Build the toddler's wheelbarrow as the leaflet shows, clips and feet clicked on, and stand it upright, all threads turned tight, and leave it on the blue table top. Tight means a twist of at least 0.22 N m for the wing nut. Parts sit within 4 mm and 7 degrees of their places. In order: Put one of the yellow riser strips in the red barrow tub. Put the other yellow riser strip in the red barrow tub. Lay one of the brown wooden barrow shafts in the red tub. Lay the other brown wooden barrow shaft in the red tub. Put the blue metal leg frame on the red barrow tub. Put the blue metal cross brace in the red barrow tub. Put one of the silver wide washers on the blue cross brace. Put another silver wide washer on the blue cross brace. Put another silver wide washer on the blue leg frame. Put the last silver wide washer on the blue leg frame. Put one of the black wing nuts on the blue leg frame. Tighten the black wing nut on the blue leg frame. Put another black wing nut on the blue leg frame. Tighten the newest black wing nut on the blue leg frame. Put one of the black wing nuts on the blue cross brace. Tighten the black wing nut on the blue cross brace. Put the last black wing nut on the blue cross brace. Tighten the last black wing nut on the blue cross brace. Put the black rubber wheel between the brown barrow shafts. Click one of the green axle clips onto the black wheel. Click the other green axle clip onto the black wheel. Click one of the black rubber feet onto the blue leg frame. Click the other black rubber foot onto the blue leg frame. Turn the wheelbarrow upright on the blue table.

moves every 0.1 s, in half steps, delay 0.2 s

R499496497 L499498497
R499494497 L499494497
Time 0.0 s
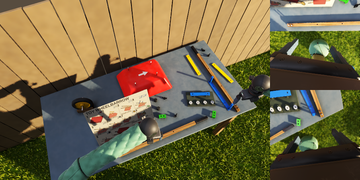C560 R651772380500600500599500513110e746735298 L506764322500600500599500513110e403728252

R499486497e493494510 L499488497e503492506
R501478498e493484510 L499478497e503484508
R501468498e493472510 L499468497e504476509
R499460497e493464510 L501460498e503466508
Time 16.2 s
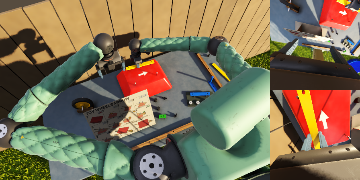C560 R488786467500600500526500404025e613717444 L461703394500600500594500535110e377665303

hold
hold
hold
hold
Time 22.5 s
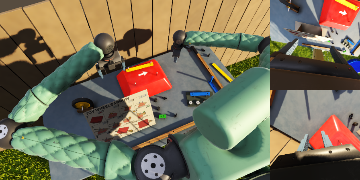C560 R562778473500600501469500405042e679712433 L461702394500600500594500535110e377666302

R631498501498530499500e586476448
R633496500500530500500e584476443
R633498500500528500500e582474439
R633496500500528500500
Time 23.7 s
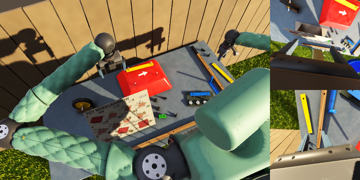C560 R645787475500600500418500442042e732694393 L462702394500600500594500535110e377666302

R528610499501506498500e480532521
R510584498
R502554496
R499522497
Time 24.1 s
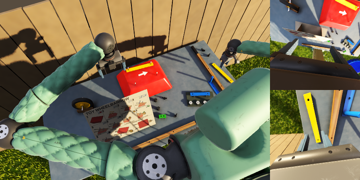C560 R654809475500600499414500448042e732697392 L462703394500600500594500535110e377666302

hold
hold
R499496497
hold
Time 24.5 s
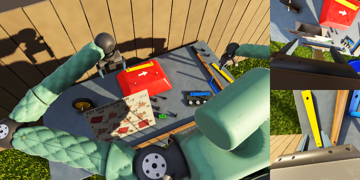C560 R654815475500600500414500448042e731700393 L462702394500600500594500535110e377666302

hold
hold
hold
R495494497
hold
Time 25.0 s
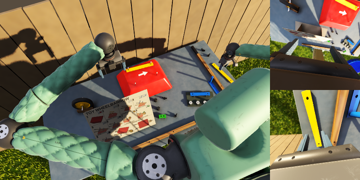C560 R654815475500600500414500448042e731700393 L462702394500600500594500535110e377666302

hold
hold
R499510497
R498524499
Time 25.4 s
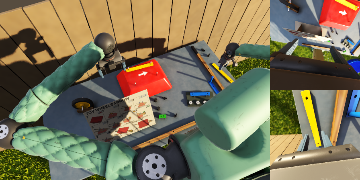C560 R654814475500600500414500448042e731700393 L462702394500600500594500535110e377666302

R496538498
R496542498
R499536497
R499524497502500501500
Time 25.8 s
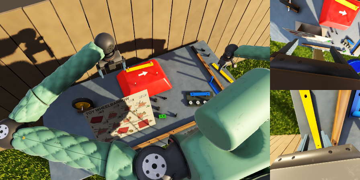C560 R653820475500600500414500448042e729703395 L462702394500600500594500535110e377666302

R499510497
R499500497
hold
R499496497500500500460
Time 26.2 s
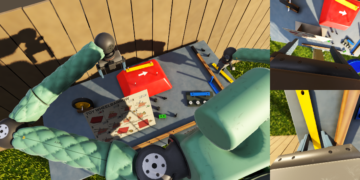C560 R653826475500600500414500448042e728705395 L462702394500600500594500535110e377666302

R498496499500500500460
R498496499500500500460
R499496497500500500473
hold
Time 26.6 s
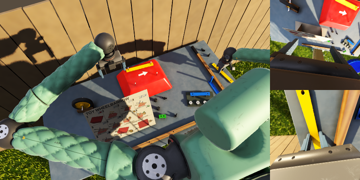C560 R653826475500600500414500448025e728705396 L462702394500600500594500535110e377666302

hold
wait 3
R498480499
R498458499
R495422497501502498500
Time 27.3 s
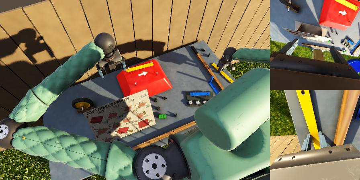C560 R653826475500600500414500448025e728705395 L462702394500600500594500535110e377666302

R488396493500504500500
R474378493500508500500
R457380491500512500500
R436388489500520500500e491484518
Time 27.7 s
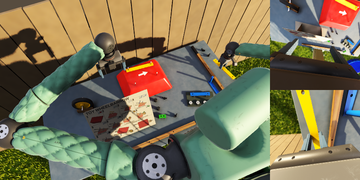C560 R652809475500600500413500450025e731700393 L462702394500600500594500535110e377666302

R416404483498526499500e479494532
R397424482498532499500
R385446478500534500500
R376466478500538500500
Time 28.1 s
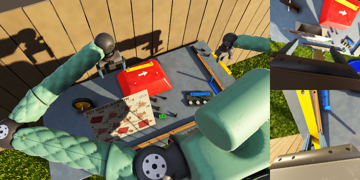C560 R637787472500600500407500464025e731695394 L462702394500600500594500535110e377666302

R375482475500540500500
R371492475500540500500
R374494477500540500500e421540569
R373496476499540502500
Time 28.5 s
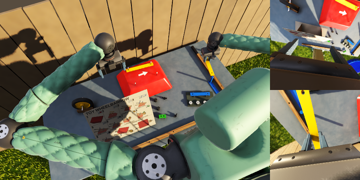C560 R611781468501600500400501492025e721701405 L462702394500600500594500535110e377666302

R373496476502540501500
R374498474500540500500
R374496477500540500500
R373496476502540501500
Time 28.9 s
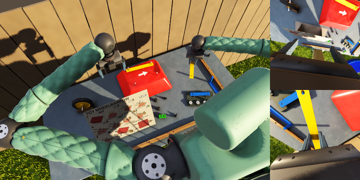C560 R584781463500600500402500521025e704710418 L462702394500600500594500535110e377666302

R373498476502540501500e387540551
R373498476499540502500
R373496476499540502500
R373498476500540500500
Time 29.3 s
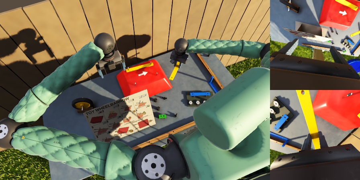C560 R557781458500600500413500549025e683719429 L461702394500600500594500535110e377666302

R373498476500540500500
R376498478502540501500e370532524
R374496477502542501500e370528520
R383498477502538501500
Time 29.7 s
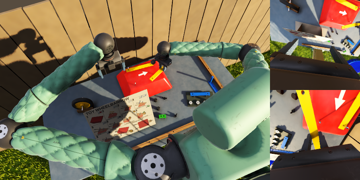C560 R530781454500600500431501572025e658727436 L461703394500600500594500535110e377666302

R398504480499534502500
R439516488499520502500
R478526495502508501500
R501520498502502501500
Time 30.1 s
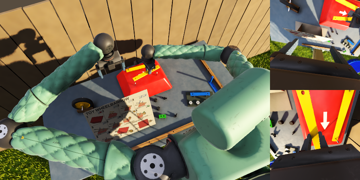C560 R506782449500600500452500588025e634732438 L461703394500600500594500535110e377666302

R505506498
hold
hold
hold
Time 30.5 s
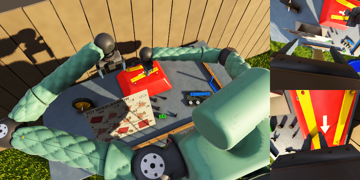C560 R505786449500600500453500588025e631735437 L462702394500600500594500535110e377666302

hold
hold
hold
R504496500
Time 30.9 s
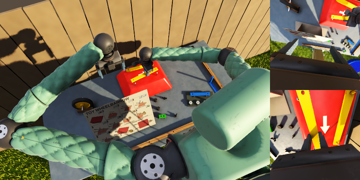C560 R505786449500600500453500588025e631735437 L461703394500600500594500535110e377666302

R507498499
R507498499
hold
hold
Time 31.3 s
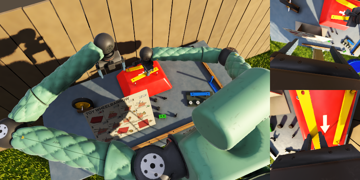C560 R506786449500600500453500588025e631735437 L461703394500600500594500535110e377666302

R504496497
R508496489
R514498478
R512500477
R508502484
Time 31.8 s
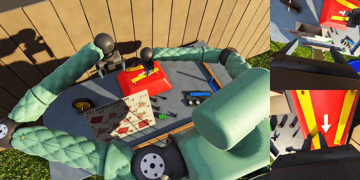C560 R506786448500600500453500588025e632735437 L461703394500600500594500535110e377666302

R505508491
R505512496
R503508499
hold
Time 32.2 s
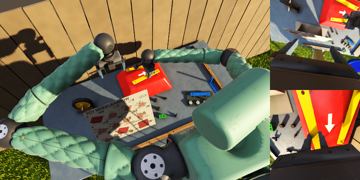C560 R508788445500600500453500588025e634736436 L461702394500600500594500535110e377666302

R501498498
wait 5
R501496498
hold
hold
hold
R501508498
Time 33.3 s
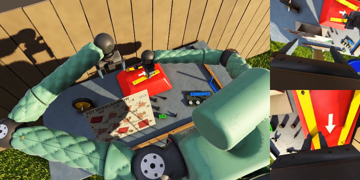C560 R508789445500600500453500588025e634737436 L461703394500600500594500535110e377666302

R501520498
R503528499
R503530499
R503528499
R503524499
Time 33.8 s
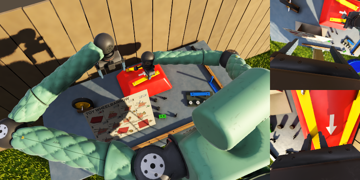C560 R508793445500600500453500588025e634739435 L461703394500600500594500535110e377666302

R503512499
hold
hold
R501498498500500500517
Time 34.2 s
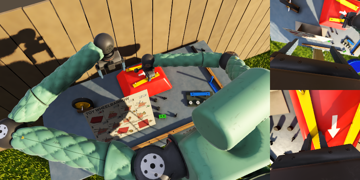C560 R508798445500600500453500588025e634741434 L461703394500600500594500535110e377666302

hold
hold
hold
R503494499
R503480499
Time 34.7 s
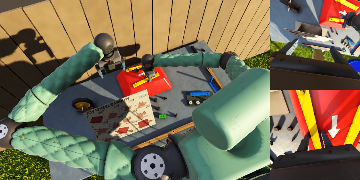C560 R507799445500600500453500588042e633741434 L461703394500600500594500535110e377666302

R507460499
R518432500500496500500
R537410503500488500496e524454519
R570418510500478500500
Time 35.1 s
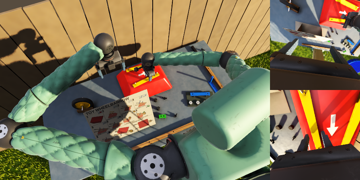C560 R508793445500600500453500588042e634740435 L461703394500600500594500535110e377666302

R602442513500468500500
R622470517500462500500
R628486518500460500500
R626498514498460499500
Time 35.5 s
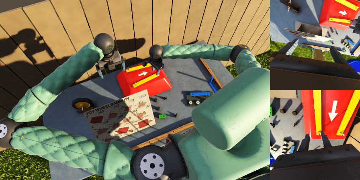C560 R524779447500600501438499578038e647730437 L461703394500600500594500535110e377665302

R625498516498460499500
R625498516500460500500e604462469
R627498517500460500500e605458465
R627498517500460500500e601460458
